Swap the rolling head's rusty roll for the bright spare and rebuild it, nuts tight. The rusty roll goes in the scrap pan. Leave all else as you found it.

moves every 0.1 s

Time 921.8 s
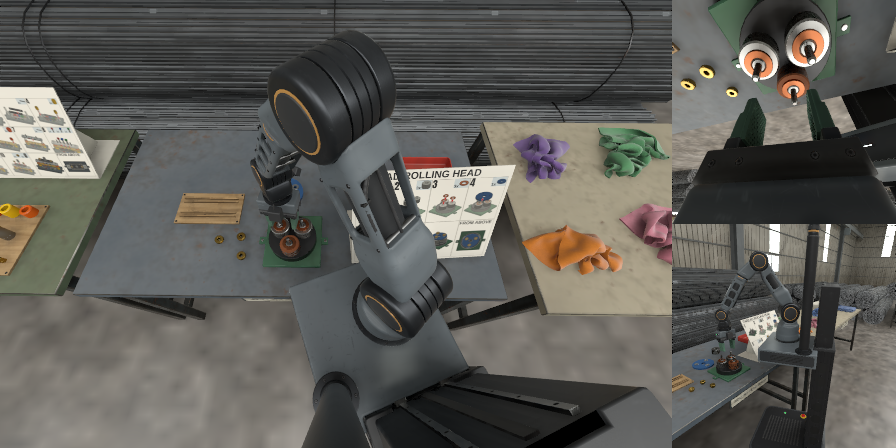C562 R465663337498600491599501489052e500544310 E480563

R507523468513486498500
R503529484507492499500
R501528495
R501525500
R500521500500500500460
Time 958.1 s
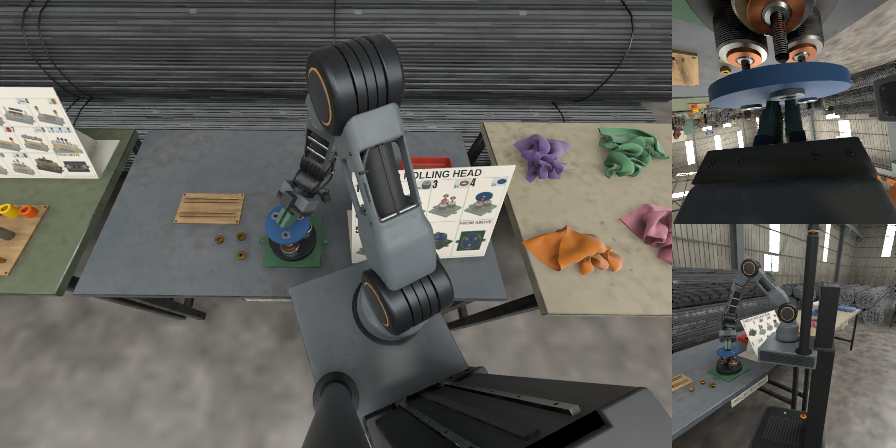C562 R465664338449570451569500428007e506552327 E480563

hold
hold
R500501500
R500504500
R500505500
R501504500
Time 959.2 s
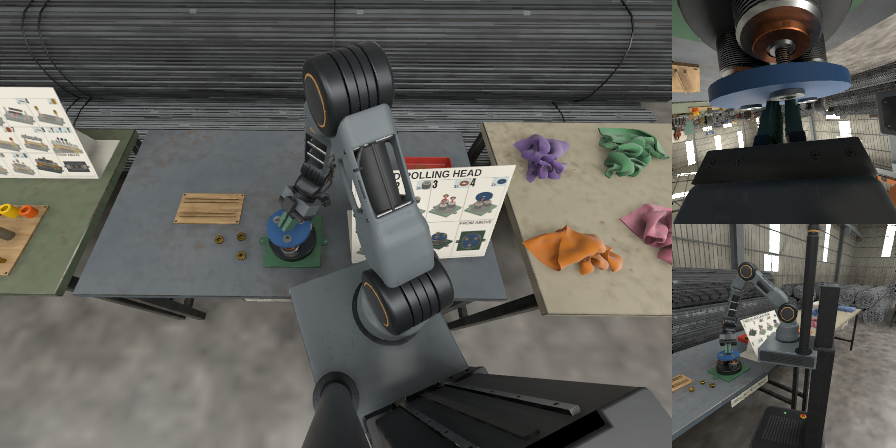C562 R464670338449571451569500428007e504557331 E480563

hold
hold
R501504500
R500510500
R500509501
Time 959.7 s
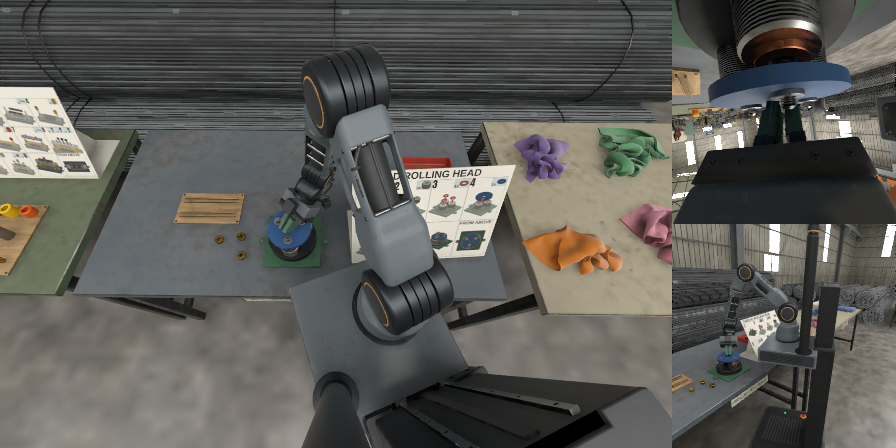C562 R464673338449571451569500428007e503559333 E480563

R501504500500500500495
R501501500
R501500500
hold
R500501500
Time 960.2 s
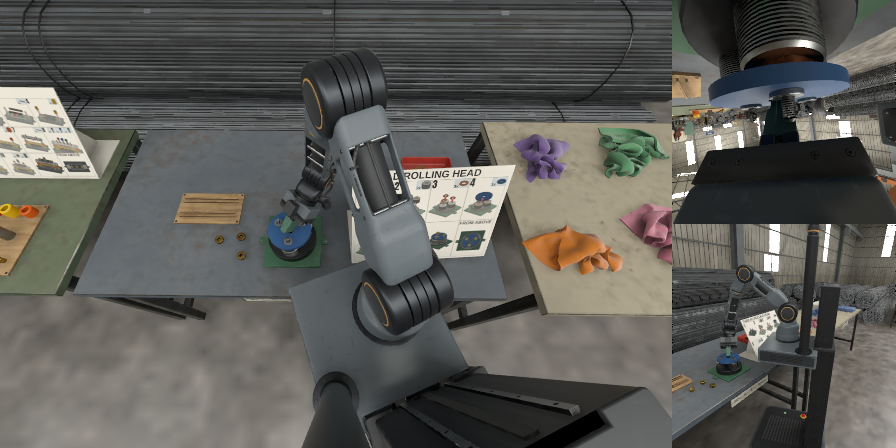C562 R465674338449571451569500428000e503560334 E480563

hold
hold
hold
R500488500
R499476499500499499540
R497468497502494498500
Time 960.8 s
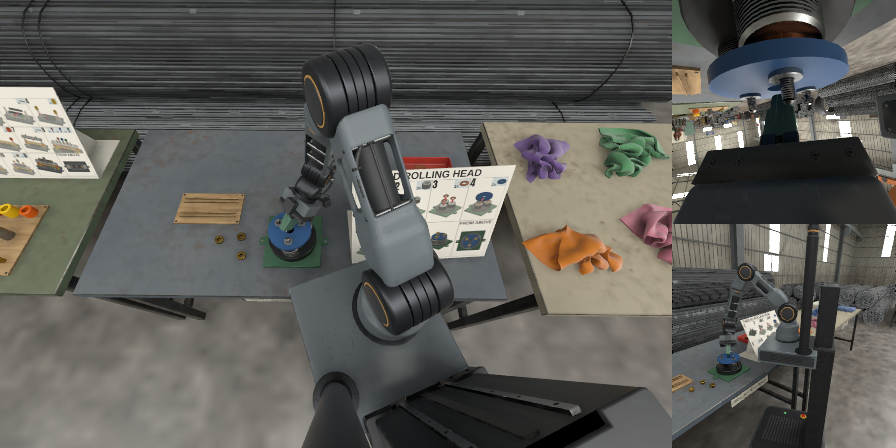C562 R465671338449571451569500428000e504556331 E480563

R493467496504487497500
R486476493508472495500
R479488490512459493500
R474498490516453493500
R473505491517452496500
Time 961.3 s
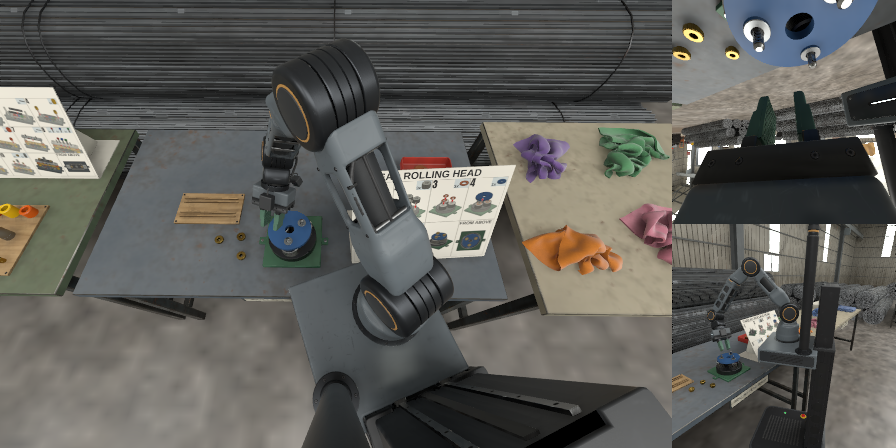C562 R456659334487584447597500476030e496551319 E480563

R473511492518452500500
R472515493518452503500
R471519493517452506500
R469522493515452509500
R468528493514452511500
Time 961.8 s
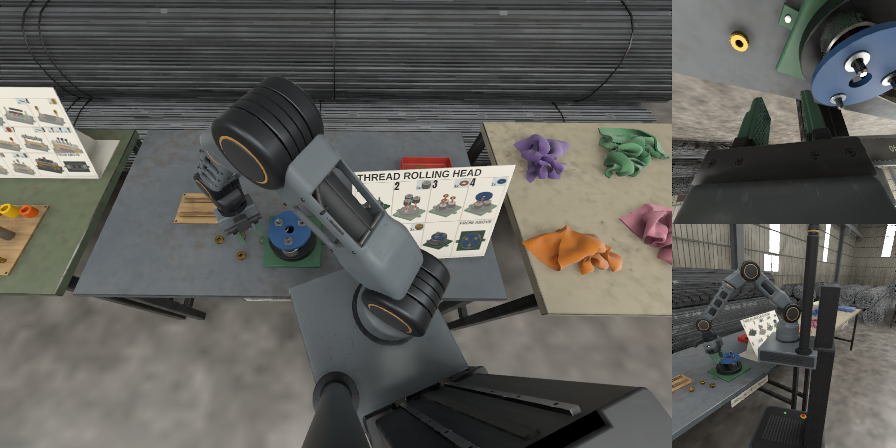C562 R442667331515596476584500554040e481556309 E480563

R468534493512454513500
R472542493508460513500
R478545494505468512500
R486539497503481508500
R494528499501491504500
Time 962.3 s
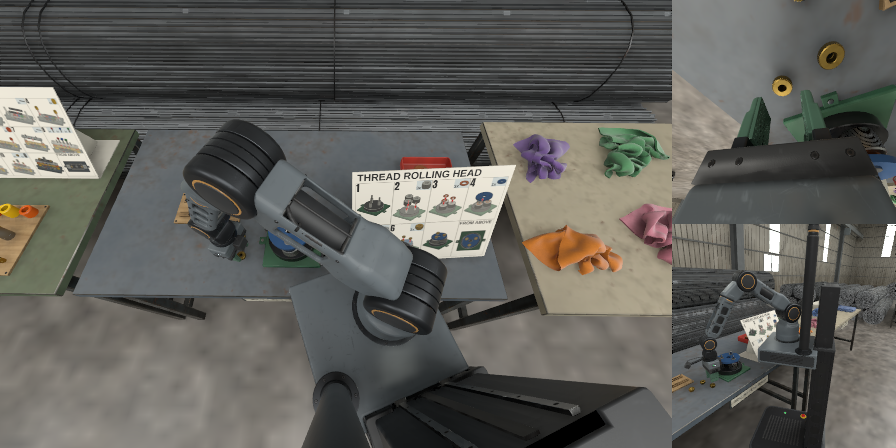C562 R427689327501600500525500597040e469568306 E480563

R499515500
hold
hold
R501500500
R501501500
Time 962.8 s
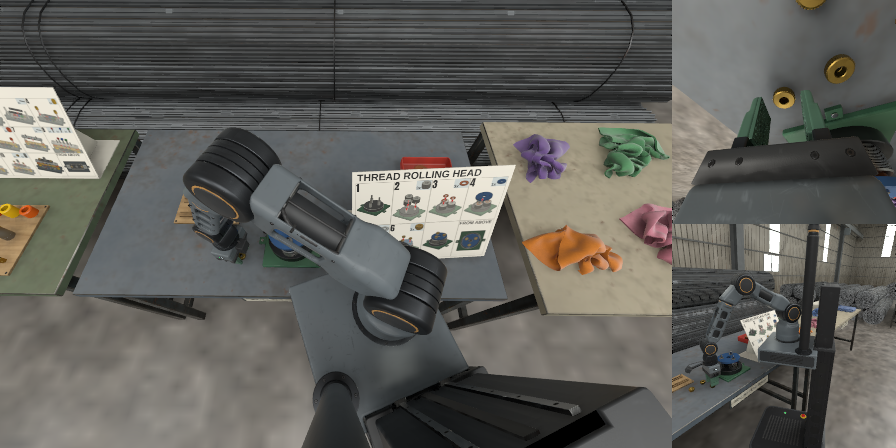C562 R427693327500600500523500597040e467571307 E480563

R500506500
R500510501
R500511501
R500509500500500500460
R500505500
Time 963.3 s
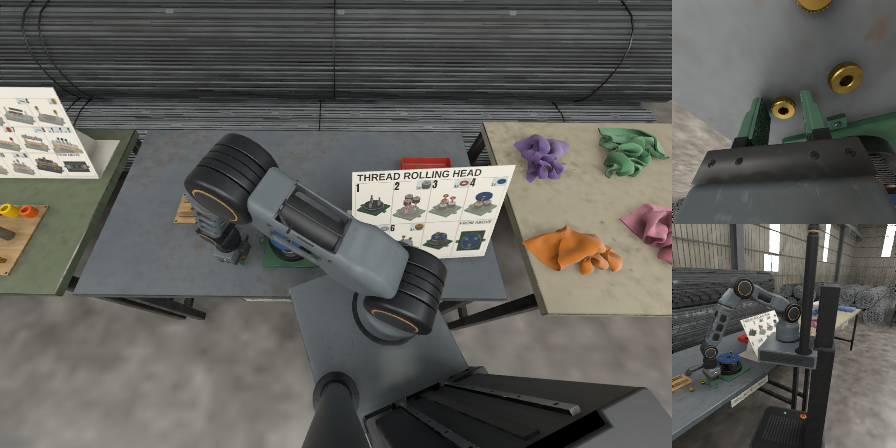C562 R426697327500600500523500597040e466574308 E480563

hold
hold
hold
hold
hold
hold
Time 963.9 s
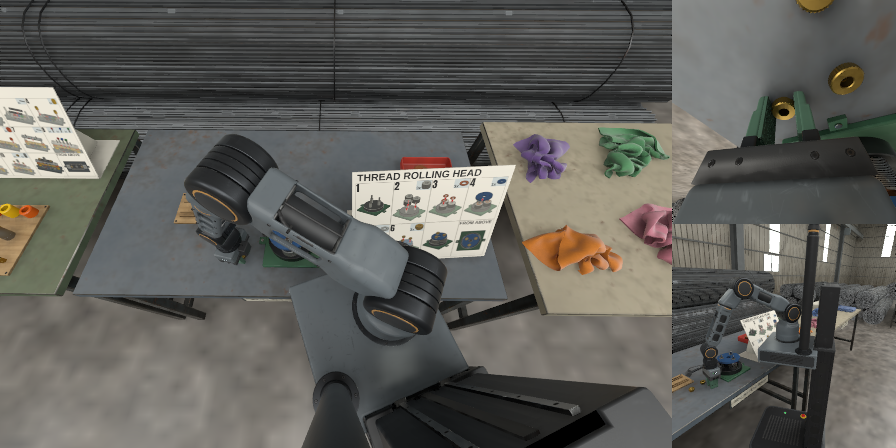C562 R426697327500600500523500597026e466574308 E480563

R503486499500497500500
R506471497500490500500
R516459495500474500500
R525457493500458500500
R529460494500450500500
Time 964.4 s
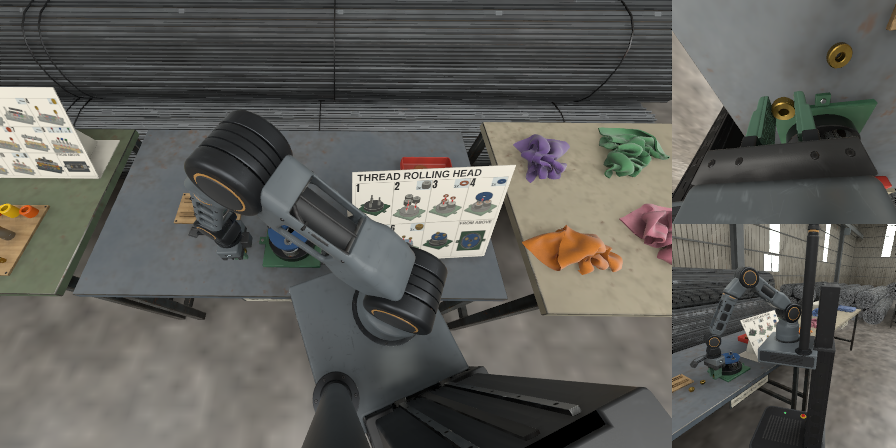C562 R433682325499600500487500599026e474560305 E480563

R531466495500447499500
R532470497500445499500
R532474499500445500500
R531477502500446500500
R530481505500446499500
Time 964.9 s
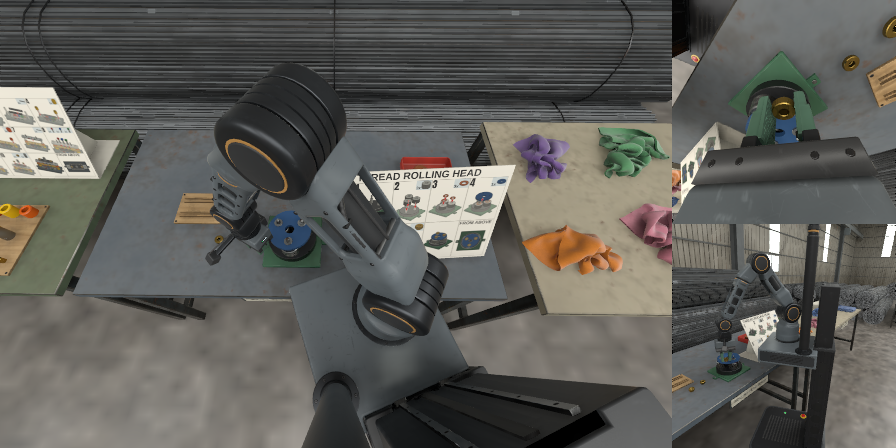C562 R449667324499600500410499543026e490545301 E480563

R530484508500445499500
R530488510500447500500
R527495511500450500500
R523503511500455499500
R516511508500468499500
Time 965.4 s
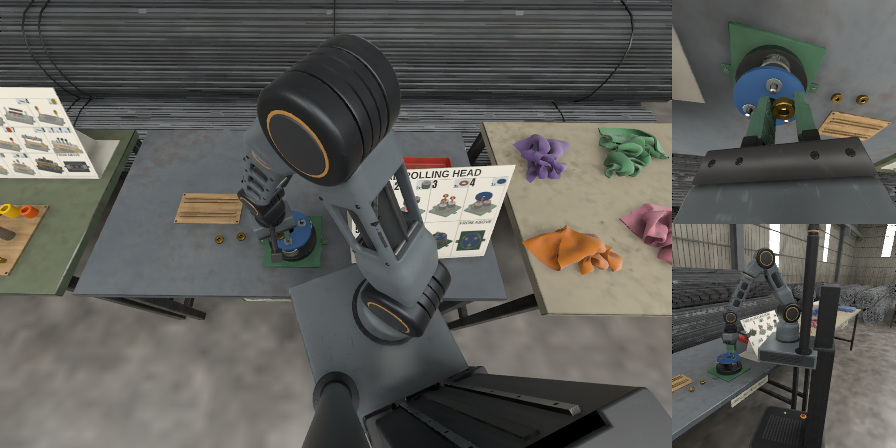C562 R463662328499600500409499459026e500540301 E480563

R509515505500482500500
R504511502500492500500
hold
R501500500
hold
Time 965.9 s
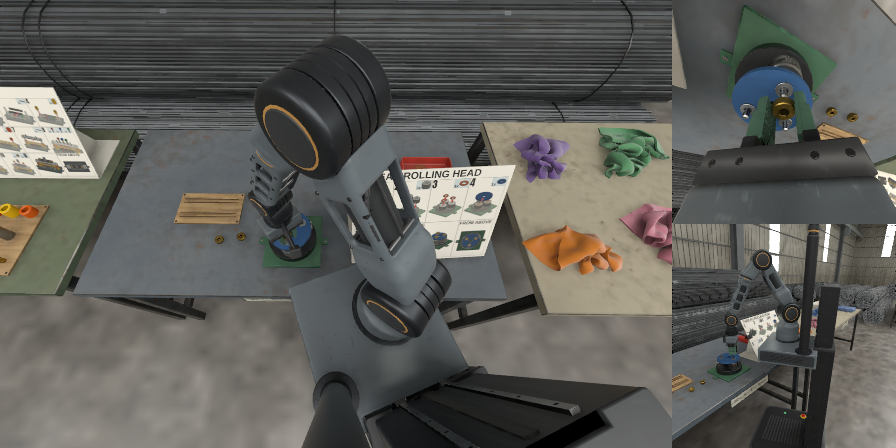C562 R467667330500600500421500438026e498542304 E480563

hold
R499504501
R499507501
R499509501
R500509500
